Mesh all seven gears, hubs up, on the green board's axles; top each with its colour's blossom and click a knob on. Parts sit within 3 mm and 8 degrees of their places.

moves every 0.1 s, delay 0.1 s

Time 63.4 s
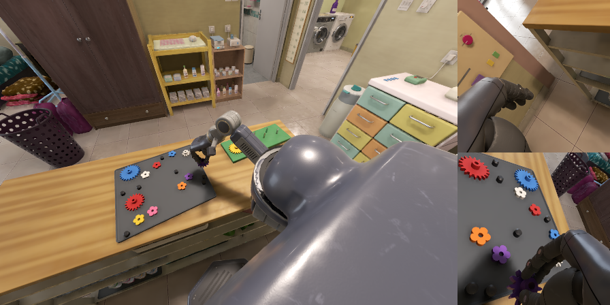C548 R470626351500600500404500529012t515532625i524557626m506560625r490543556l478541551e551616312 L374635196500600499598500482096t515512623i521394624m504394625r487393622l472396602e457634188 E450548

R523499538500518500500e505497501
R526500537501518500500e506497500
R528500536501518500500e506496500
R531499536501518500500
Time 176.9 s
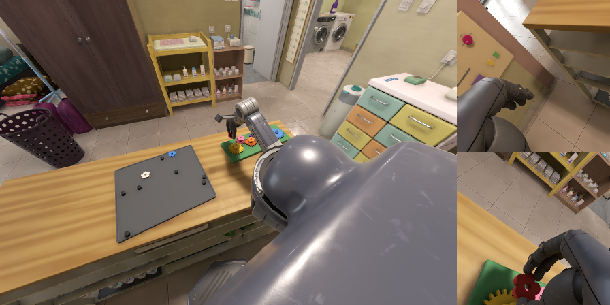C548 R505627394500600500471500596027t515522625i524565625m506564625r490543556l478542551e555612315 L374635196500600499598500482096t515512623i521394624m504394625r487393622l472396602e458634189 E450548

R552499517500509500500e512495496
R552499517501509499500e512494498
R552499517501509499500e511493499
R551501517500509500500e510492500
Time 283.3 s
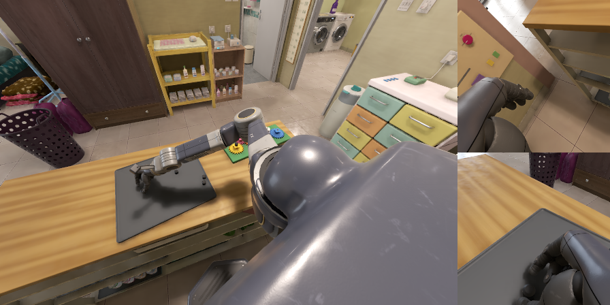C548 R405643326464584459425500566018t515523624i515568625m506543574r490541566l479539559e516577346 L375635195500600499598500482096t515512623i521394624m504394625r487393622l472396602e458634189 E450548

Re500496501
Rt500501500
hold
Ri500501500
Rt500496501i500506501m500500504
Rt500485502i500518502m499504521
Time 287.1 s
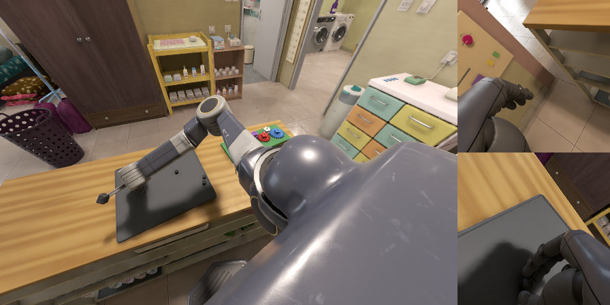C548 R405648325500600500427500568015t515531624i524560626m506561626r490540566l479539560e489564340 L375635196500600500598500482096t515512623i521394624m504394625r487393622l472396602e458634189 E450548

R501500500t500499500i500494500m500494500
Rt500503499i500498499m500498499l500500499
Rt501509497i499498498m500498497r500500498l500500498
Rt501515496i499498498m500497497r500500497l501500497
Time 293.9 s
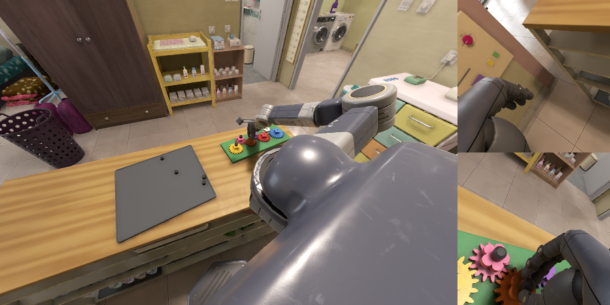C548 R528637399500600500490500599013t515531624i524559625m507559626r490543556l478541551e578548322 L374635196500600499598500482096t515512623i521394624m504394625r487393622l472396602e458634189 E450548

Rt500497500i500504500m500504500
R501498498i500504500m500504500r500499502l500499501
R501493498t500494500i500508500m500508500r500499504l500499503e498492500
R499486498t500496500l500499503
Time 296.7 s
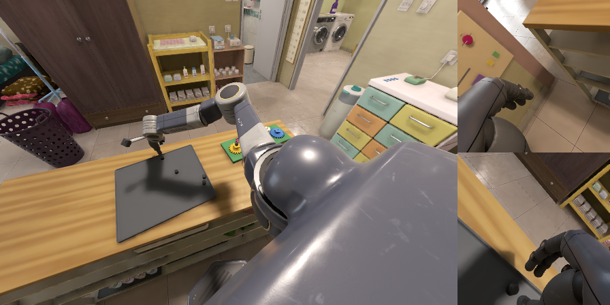C548 R412638371501600499440501580031t515524624i523570625m507570626r490541566l478539559e503558345 L375635196500600500598500482096t515512623i521394624m504394625r487393622l472396602e458634188 E450548

R502510500
hold
R501500499
hold
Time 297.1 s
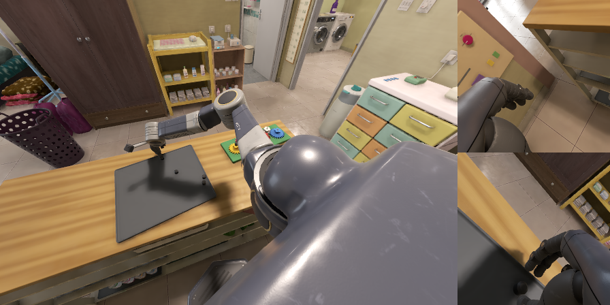C548 R412642371500600500440500580031t515524624i523570625m507570626r490541566l478539559e501562345 L375635195500600499598500482096t515512623i521394624m504394625r487393622l472396602e458634188 E450548

hold
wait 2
R502499500
Re498498500
Le501498501
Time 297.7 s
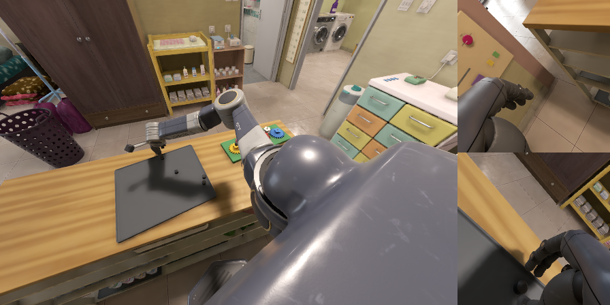C548 R412642371500600500440500580031t515524624i523570625m507570626r490541566l478539559e502562345 L375635195500600499598500482096t515512623i521394624m504394625r487393622l472396602e458634188 E450548

hold
hold
R501506500t500504500i500495500m500494500
R501510500
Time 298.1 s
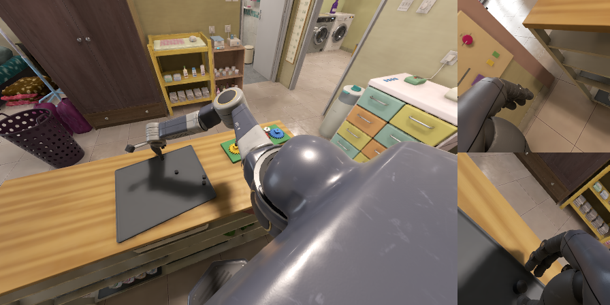C548 R412643371500600500440500580031t515524624i523570625m507570626r490541566l478539559e501561345 L375635195500600500598500482096t515512623i521394624m504394625r487393622l472396602e458634189 E450548

R501512499t500504500i500495500m500494500
R501511500t500504500i500495500m500494499
R501507500i500495500m500494500
Rt500504500i500495500m500494500
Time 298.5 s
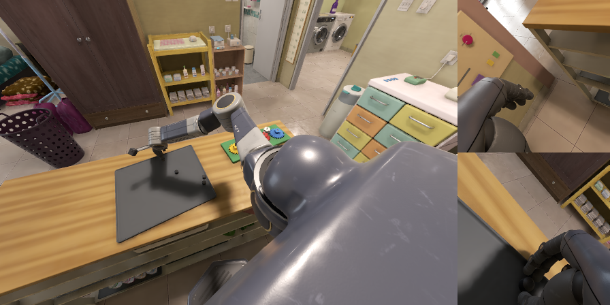C548 R412648372500600500440500580019t515529624i523563626m507562625r490541566l478539559e501564344 L375635195500600499598500482096t515512623i521394624m504394625r487393622l472396602e458634189 E450548

Rt500504500i500495500m500495500
Rt500504500i500495500m500494500
Rt499500500i500498500m500499500
Rt500505498i500498499m499497498
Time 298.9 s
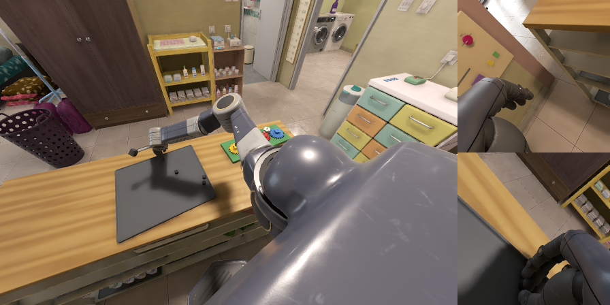C548 R412648372500600500440500580012t515531625i524559626m507557626r490541566l478539559e501565344 L375635195500600499598500482096t515512623i521394624m504394625r487393622l472396602e458634189 E450548

Rt501511497i499496498m499496497r500500497l501500498
Rt501514496i499495498m499494497
Rr500500497l501501497
Ri499493498r500500497
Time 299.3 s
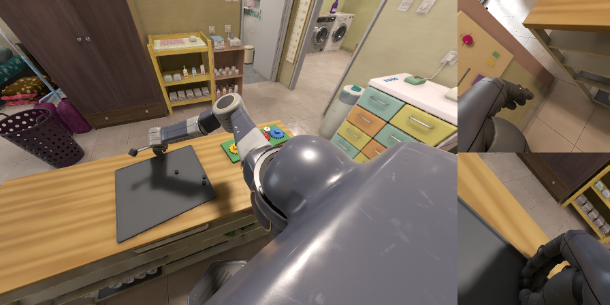C548 R412648372500600500440500580010t515532624i524559625m506557625r490541563l479539558e501565344 L375635195500600499598500482096t515512623i521394624m504394625r487393622l472396602e458634189 E450548

Rr500500497l501500498
Rr500500497l500500498
R501498499
R501492499r500500497l500500498
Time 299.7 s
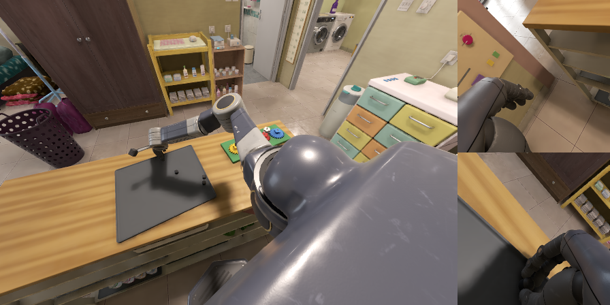C548 R412648372500600500440500580010t515532624i524559626m506556625r490540560l479540555e501565344 L375635195500600499598500482096t515512623i521394624m504394625r487393622l472396602e458634189 E450548

R501483500
R501469500r500501497l500501498
R504458501e508476503
R518458505500502500500e519472504 Le499500499
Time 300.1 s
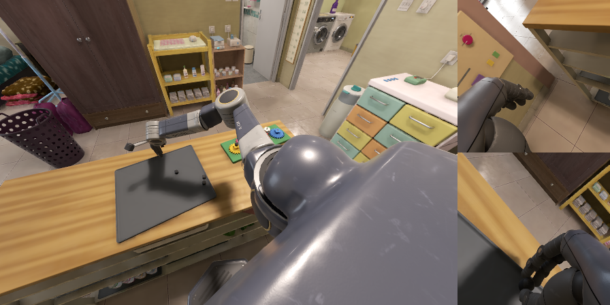C548 R412641372500600500440500580010t515532624i524558626m506556625r490541558l479540553e502561345 L375635195500600499598500482096t515512623i521394624m504394625r487393622l472396602e458634189 E450548

R533467509500505500500r499501499l500501499e530476505
R546482513499506500500e538485505
R552493516499507500500e541488503
R554499517500507500500
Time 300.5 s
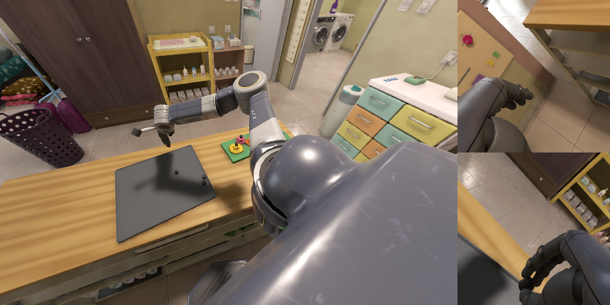C548 R428627377500600500446500584010t515532624i524558626m506556625r490542556l478542551e515551347 L375635195500600500598500482096t515512623i521394624m504394625r487393622l472396602e458634189 E450548

R553500517500507500500
R553500516500507500500e539495496
R553499516500507499500e538492493
R553499516500507499500e537494491
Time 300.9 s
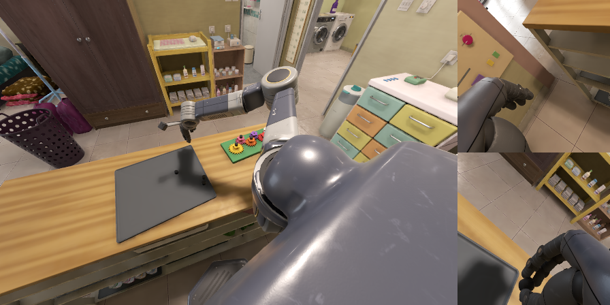C548 R451627384500600500455500590010t515532624i524558626m506556625r490542556l478542551e534548346 L375635195500600499598500482096t515512623i521394624m504394625r487393622l472396602e458634189 E450548

R553500516500507500500e537495489
R553499516500507500500e536495487
R553499516500506500500e533496486
R553500516500506500500e530495485
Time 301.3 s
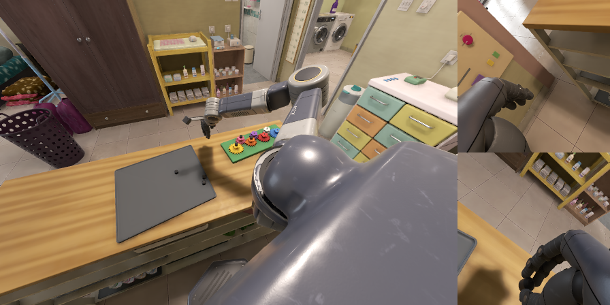C548 R474627392500600500465500594010t515532624i524558626m506556625r490542556l478542551e550545341 L374635195500600499598500482096t515512623i521394624m504394625r487393622l472396602e458634189 E450548

R554500516500507499500
R553499516500507499500
R552498516500507500500e524499484
R553499516500507500500i498492497r500501500e521497484
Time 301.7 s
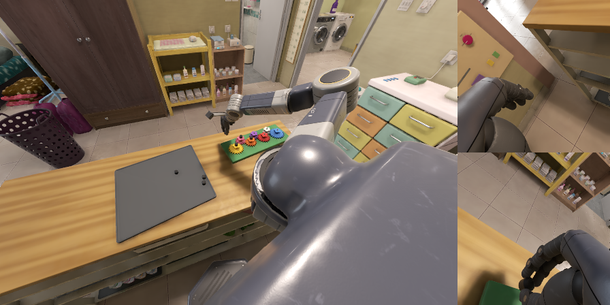C548 R497627399500600500475500597010t515532624i524558626m506556625r490542556l478542551e563544334 L374635196500600499598500482096t515512623i521394624m504394625r487393622l472396602e458634189 E450548

R553499516500507500500
R553499516500507500500
R552500515500507500500e516505487
R548506514500506500500e512506490
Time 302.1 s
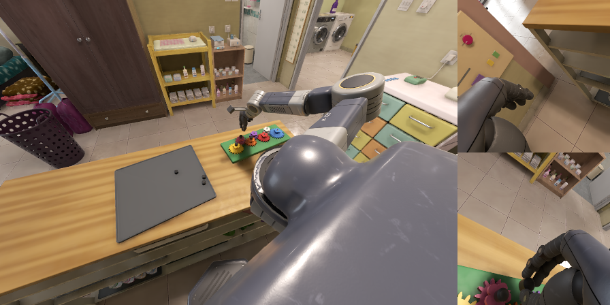C548 R520627407500600500485500599010t515532624i523558625m506556625r490543556l478542551e572544327 L374635196500600499598500482096t515512623i521394624m504394625r487393622l472396602e458634189 E450548

R541513512501505500500
R524516507501504499500
R508514502
R500508499500500500500
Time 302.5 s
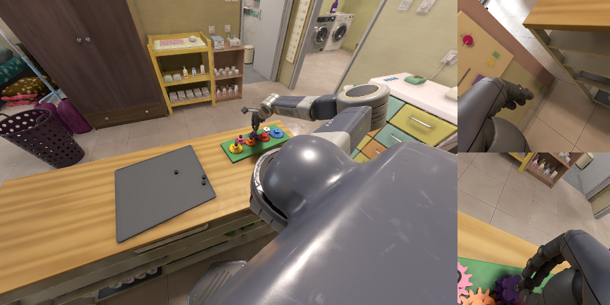C548 R535633411500600500492500600010t515532624i523558625m506556625r490543556l478542551e576548324 L374635196500600499598500482096t515512623i521394624m504394625r487393622l472396602e457634189 E450548

hold
R500499498
Rt502512496m500496498
hold
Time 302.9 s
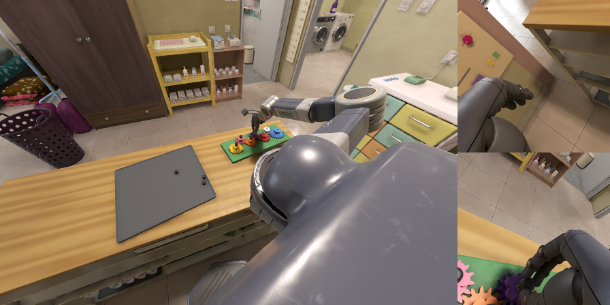C548 R535634411500600500492500600010t515532624i523558625m506556625r490543556l478542551e576550325 L374635196500600499598500482096t515512623i521394624m504394625r487393622l472396602e458634189 E450548

hold
R499499499
hold
R499499498
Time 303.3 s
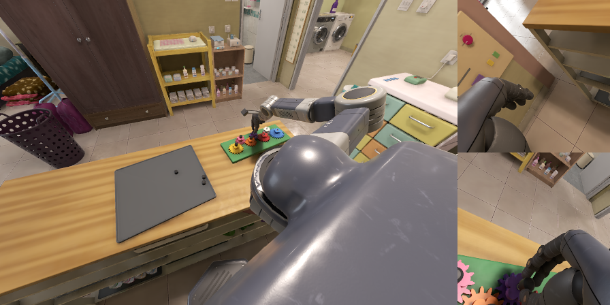C548 R534634411500600500492500600010t515532624i523558625m506556625r490543556l478542551e576550325 L374635196500600499598500482096t515512623i521394624m504394625r487393622l472396602e458634189 E450548

hold
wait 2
R500499499
R500500500
R500502500
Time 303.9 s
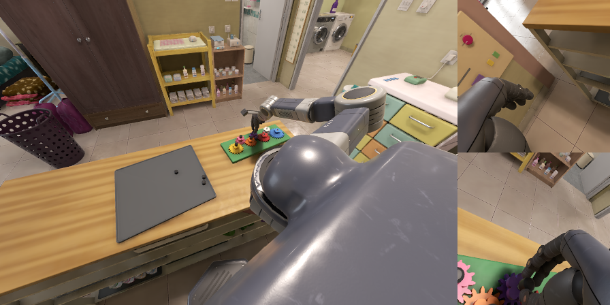C548 R534634411500600500492500600010t515532624i523558625m506556625r490543556l478542551e576550325 L374635196500600499598500482096t515512623i521394624m504394625r487393622l472396602e458634189 E450548

R501504500
R501504499
R500504499
R500503498
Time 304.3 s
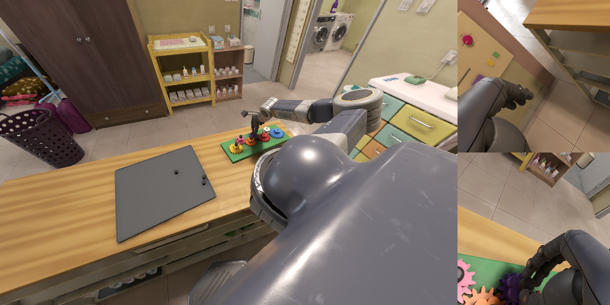C548 R534636411500600500492500600010t515532624i523558625m506556625r490543556l478542551e576551325 L374635196500600499598500482096t515512623i521394624m504394625r487393622l472396602e458634189 E450548

hold
hold
R500499499
hold
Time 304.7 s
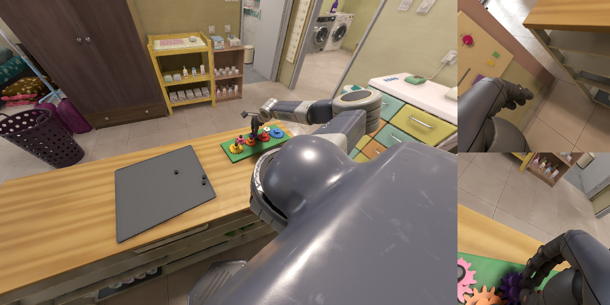C548 R534637411500600500492500600010t515532624i523558625m506556625r490543556l478542551e576552325 L374635196500600499598500482096t515512623i521394624m504394625r487393622l472396602e458634189 E450548

Rt500506499i499496499m500498500
R500498499t500501500i500500501m500499500
Rt500499500i500502500m500501500
Rt500498499i500503499m500503499
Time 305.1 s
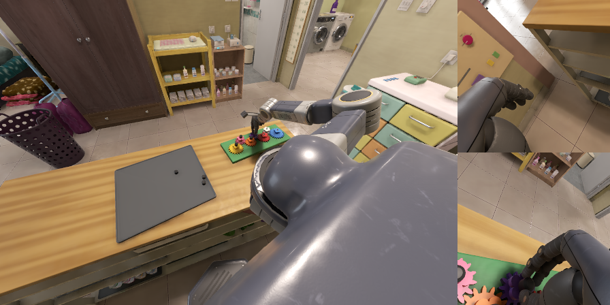C548 R534637412500600500492500600012t515531624i524559626m506557626r490543556l478542551e576552326 L374635196500600499598500482096t515512623i521394624m504394625r487393622l472396602e458634189 E450548

Rt500496499i500504499m500504499
Rm500504500
Rt500498500i500504500m500505500r500499502l500499501
R500495498t500495501i500507500m500509500l500498504
